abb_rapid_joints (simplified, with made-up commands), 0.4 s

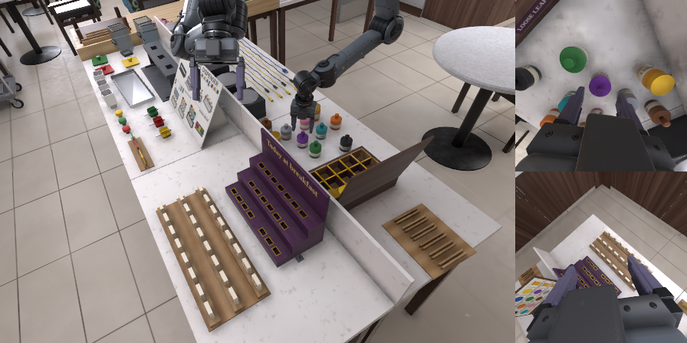R joints 30 20 -37 117 57 -101 -16, 571 -180 508, 65 0 -76, 0 -100 0, 94. L joints -10 18 -53 98 -13 -77 56, 190 39 94, 0 0 -100, -20 -98 0, 60. Torso joints 776. Base. Camera 1192 -8 922, -67 -10 -73, -8 99 -6
T_ROB_R: MoveAbsJ [30.0,20.1,-37.3,116.6,57.3,-100.9,-16.0], v10, fine, tool0;
T_ROB_R: g_MoveTo 94.0;
T_ROB_L: MoveAbsJ [-9.8,18.2,-53.0,98.1,-13.1,-77.4,56.5], v10, fine, tool0;
T_ROB_L: g_MoveTo 59.6;
Set_torso [776.1];
Set_base [0.0,0.0,0.0];

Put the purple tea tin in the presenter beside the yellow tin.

T_ROB_L: MoveAbsJ [-8.7,18.0,-53.8,95.2,-13.4,-75.2,57.3], v30, fine, tool0;
T_ROB_L: g_MoveTo 19.6;
